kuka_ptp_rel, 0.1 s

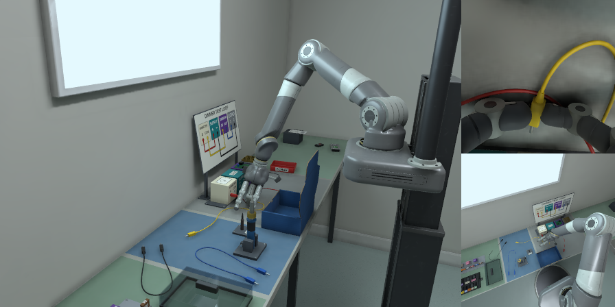R joints 43 59 25 114 -85 14 -46, 543 -137 802, 20 7 -98, -5 100 6, 6, tips 0 -18 155, 30 121 160, 0 11 158, -30 121 160. Torso joints 870. Base. Camera 135 1336 1506, 31 -90 -30, -94 -33 2

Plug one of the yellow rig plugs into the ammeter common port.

PTP_REL {A1 1.09, A2 -1.04, A3 1.25, A4 0.76, A5 1.52, A6 0.96, A7 -2.13}
GRIP(0.0)
SET_index({index_x 0.0, index_y -2.8, index_z 2.4})
SET_ring({ring_x 0.0, ring_y -1.7, ring_z 1.5})
